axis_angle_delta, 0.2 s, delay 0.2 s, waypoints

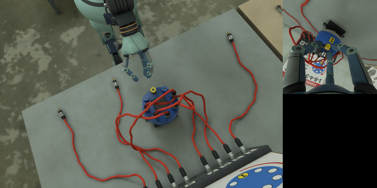R 469 -49 151, 69 -8 -72, 2 100 -9, 27, tips 0 -34 147, 13 8 147, -13 8 147. Base. Camera 762 -129 784, -34 5 -94, 44 89 -11

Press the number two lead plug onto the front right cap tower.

position: -5.2 -6.4 -4.8; rotation: 0.04 0.99 -0.12 33.1; gripper: 2.7; thumb: 0.0 -0.1 0.0; index: -0.1 0.0 0.0; middle: 0.0 0.0 0.0
base: 0.0 0.0 0.0
